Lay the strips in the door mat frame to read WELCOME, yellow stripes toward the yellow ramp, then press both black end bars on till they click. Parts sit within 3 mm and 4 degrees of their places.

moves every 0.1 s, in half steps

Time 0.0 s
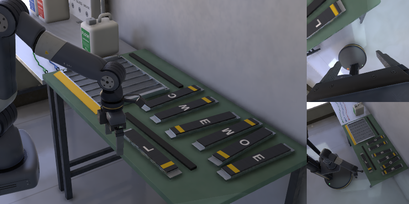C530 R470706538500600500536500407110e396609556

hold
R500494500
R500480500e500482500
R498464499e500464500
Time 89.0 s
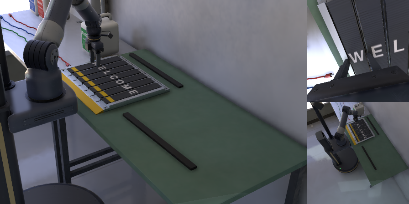C530 R426751777499600500556500417054e411628724

R500476497
R506452497500496500500
R536446494500480500500
R573456490500460500483
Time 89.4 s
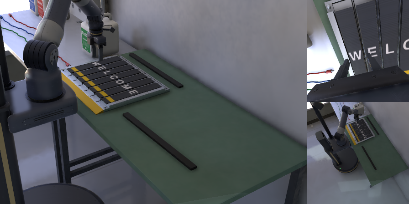C530 R431743777499600500564500423054e411624721

R602474487500442500500
R618490486500432500500
R624500486499430499500
R624500486500430497500
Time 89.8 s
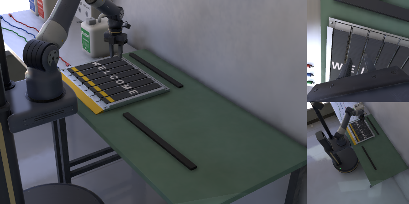C530 R457741774500600499593500464037e423626718

R625502485501428499500
R622504485500430500500
R624504486499428499500
R621504486501430499500
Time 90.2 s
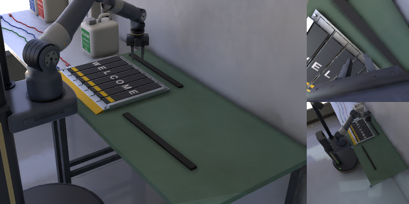C530 R480742772499600499600501509037e437635716

R615504486501434499500
R602504487501440499500
R578502490500454497500
R553502492499468499500
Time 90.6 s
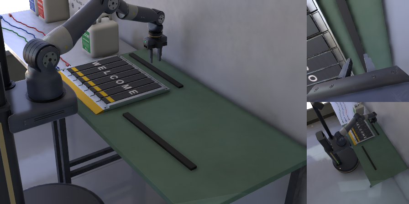C530 R504743769500600500585500553037e449647715

R526500495500484500500
hold
R500498497501500499500
R499498499
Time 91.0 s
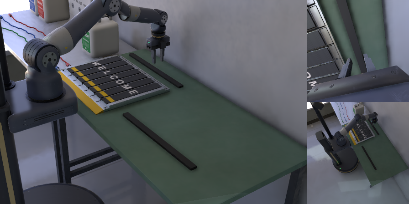C530 R506743769500600500582500557037e451650714

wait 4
R499498499
hold
hold
R491510511
R484526521
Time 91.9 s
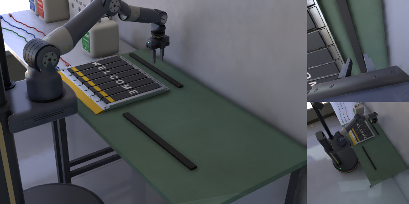C530 R505744770500600500582500557037e450650715

R479542525
R481548523
R487544515
R496532504
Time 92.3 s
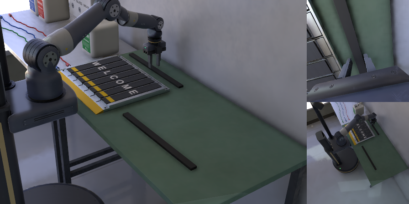C530 R501754775500600500582500557037e450657719

R500516500
R499504499500500500463
hold
R499496499
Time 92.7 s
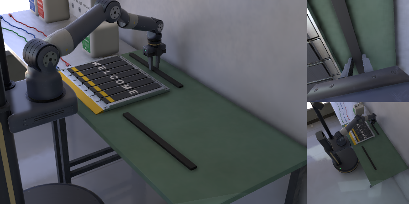C530 R501756775500600500582500557027e450659720

hold
R500496497
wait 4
R499478499
R497456497
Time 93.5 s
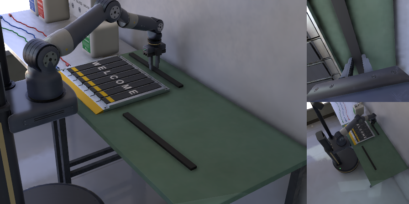C530 R501754775500600500582500557027e450658719

R493434493
R481424485
R455446466
R430478448
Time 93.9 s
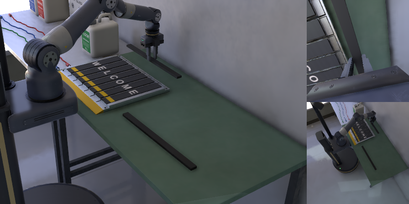C530 R499742773500600500582500557027e446644716

R423500443
R433508451
R449510460500502503500
R466508472
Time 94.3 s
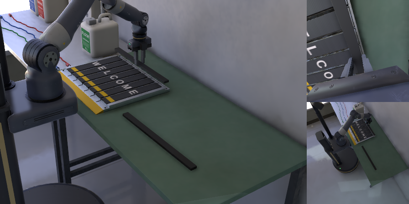C530 R482743761500600500583500556027e439631711

R481504485
hold
hold
hold
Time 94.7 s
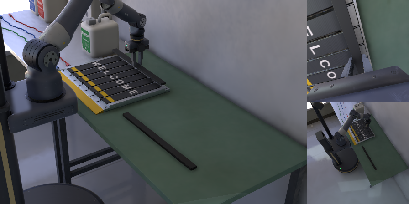C530 R480744760499600500583501556027e438630711

R517506512499500499500
R532516522
R526526519
R514526509501500499500
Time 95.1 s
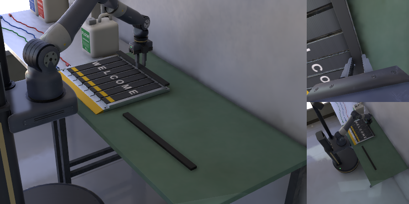C530 R485748764499600499583501556027e441636714

R504518502
R499508499
R499506499
R499506499
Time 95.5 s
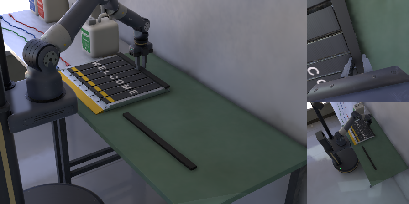C530 R485751764500600500583500556027e442638715

hold
R499502496
hold
hold
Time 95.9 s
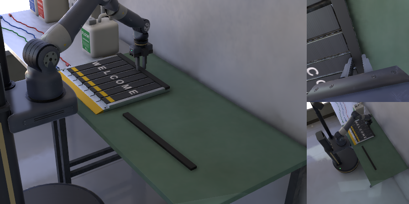C530 R485751764500600500583500556027e442638715

hold
R499498499500500500510
R499498499500500500507
hold
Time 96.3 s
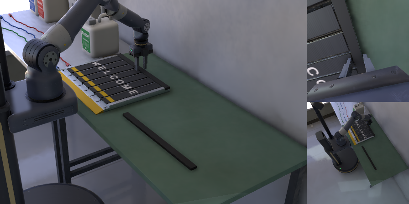C530 R485751764500600499583501556034e442638715

hold
R500494497
R500484494
R500482494
hold
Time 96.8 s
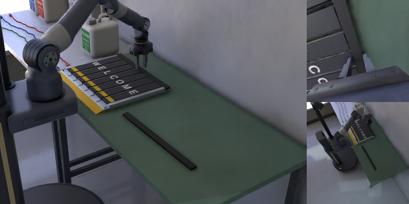C530 R485749763500600499583500556034e442637714

hold
hold
R500498497501500499473
hold
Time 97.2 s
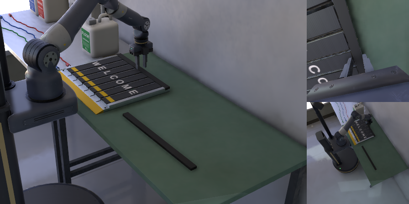C530 R485749763500600500583500556026e442637714

hold
hold
hold
hold
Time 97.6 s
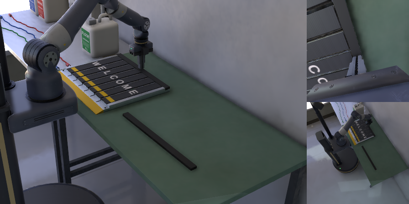C530 R485749763500600500583500556004e442637714

R499502499
R499506499
R500510497
R500510497
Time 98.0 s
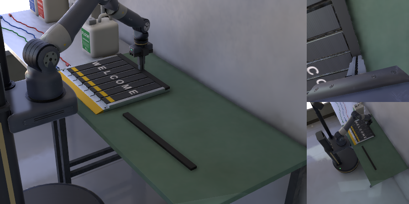C530 R485751763500600500583500556004e442638714

hold
R499502499
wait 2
R499510499
R499516499
R499522499
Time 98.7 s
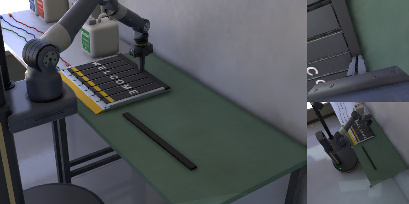C530 R485751763501600500583499556004e442638715

R497528497
hold
R499526499
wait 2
R499502499
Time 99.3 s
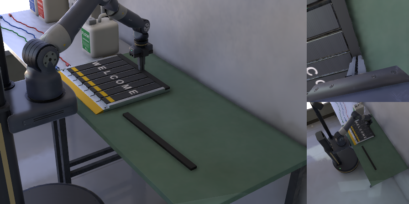C530 R485751763501600500583499556004e442638715

R499476493
R503444470
R508430438500500500533
R515454404
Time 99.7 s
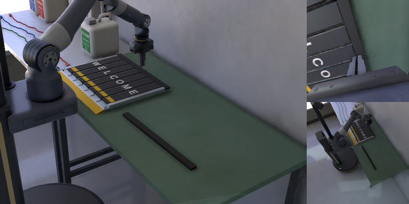C530 R486742757500600500583500556008e441630709

R519482379500498500500
R521498369
R519498368
R520498372
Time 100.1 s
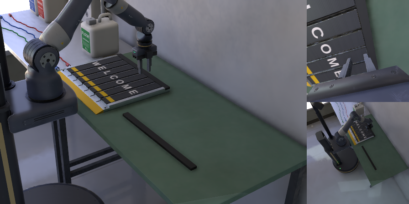C530 R490740730500600500582500557037e443621695

R521500369
R519502371499498501500
R521500369
R521500369
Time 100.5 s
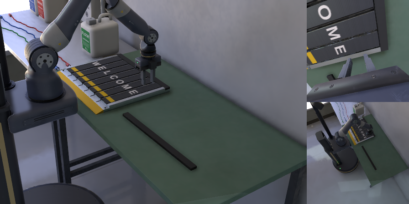C530 R495740702500600500582500558037e446616680

R521500369
R519502371
R521502369499498499500
R521502369
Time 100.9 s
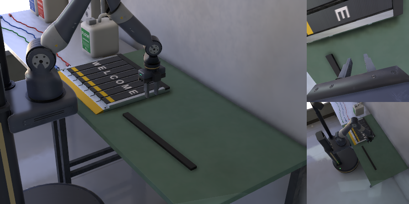C530 R499741678500600500582500558037e448615665

R520502372
R520504372
R520504372
R521504369
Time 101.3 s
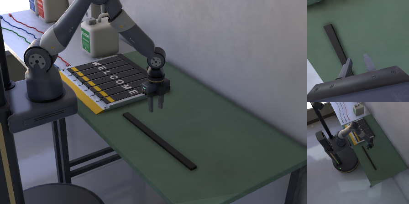C530 R503742650500600500581500558037e451617650

R520502372499498501500
R519502382
R517502394
R513502417499500499500
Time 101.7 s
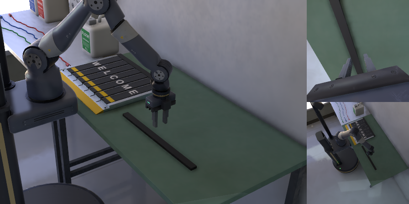C530 R508742620499600501581500559037e453621636

R508500441
R504500469
hold
hold
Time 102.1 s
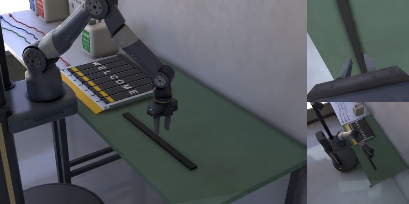C530 R509743612500600500581500559037e454623632

hold
hold
hold
R500500503
hold
